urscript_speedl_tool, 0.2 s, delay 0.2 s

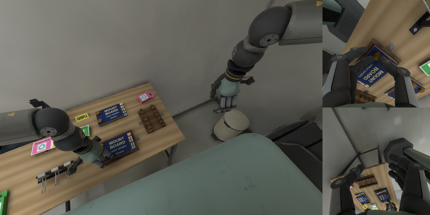R 245 430 327, 0 100 0, 20 0 -98, 60, tips 0 -39 145, 23 38 146, 0 38 146, -23 38 146. L -279 594 137, 0 100 0, -87 0 49, 7, tips 0 13 145, 23 -29 147, 0 -12 147, -23 -29 146. Base. Head -22 55. Camera 659, 0 82 57, 100 0 0

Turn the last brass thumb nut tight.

speedl(in_tool([0.000, 0.000, 0.000, 0.00, 0.00, 0.00]), a=5) # right
rq_move(133) # right
set_thumb([0.000, 0.000, 0.000]) # right
set_index([0.000, 0.000, 0.000]) # right
set_middle([0.000, 0.000, 0.000]) # right
set_ring([0.000, 0.000, 0.000]) # right
speedl(in_tool([-0.005, -0.004, -0.003, 0.01, 0.00, -2.17]), a=5) # left
rq_move(241) # left
set_thumb([0.000, 0.000, 0.000]) # left
set_index([0.000, 0.000, 0.000]) # left
set_middle([0.000, 0.000, 0.000]) # left
set_ring([0.000, 0.000, 0.000]) # left
set_base([0.000, 0.000, 0.00])
set_head([0.00, 0.00])
